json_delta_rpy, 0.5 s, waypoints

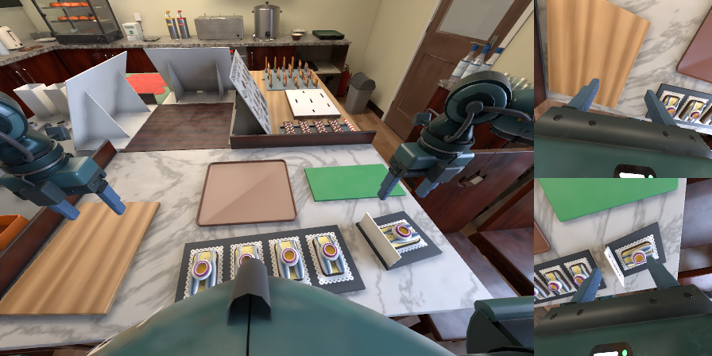R 363 -325 150, 0 -1 -100, 2 -100 1, 80. L 358 330 149, 1 -1 -100, 7 -100 1, 80. Base. Camera 110 -5 469, 70 -5 -71, -7 -100 0

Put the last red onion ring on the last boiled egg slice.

{"done": true}
